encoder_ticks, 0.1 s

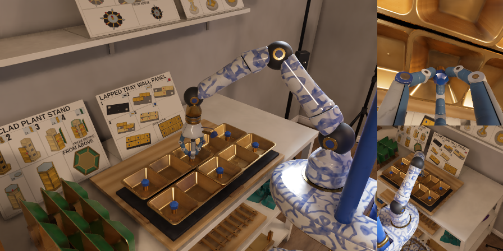R joints 1 42 37 93 -29 55 -30, 515 217 83, 0 1 -100, 24 97 1, 24, tips 0 -18 146, 17 10 145, -19 11 146. Torso joints 520. Base. Camera -181 977 810, 59 -63 -50, -72 -69 1
2057,2524,2474,3106,1719,2672,1709,24,0,-18,146,17,10,145,-19,11,146,520,0,0,2048

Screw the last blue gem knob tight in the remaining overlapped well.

2011,2507,2407,3108,1771,2651,1998,9,-1,-4,140,0,2,137,-1,0,137,521,0,0,2048
